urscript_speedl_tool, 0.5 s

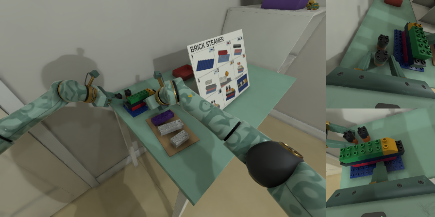R -62 373 454, -48 68 55, 75 -1 66, 0. L -210 375 489, 61 57 55, 66 1 -75, 50. Base. Camera 395, 0 67 74, 100 0 0

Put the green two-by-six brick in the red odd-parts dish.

speedl(in_tool([0.000, 0.000, 0.000, 0.00, 0.00, 0.00]), a=5) # right
rq_move(255) # right
speedl(in_tool([0.112, 0.034, -0.105, -0.01, -0.12, 0.00]), a=5) # left
rq_move(140) # left
set_base([0.000, 0.000, 0.000])
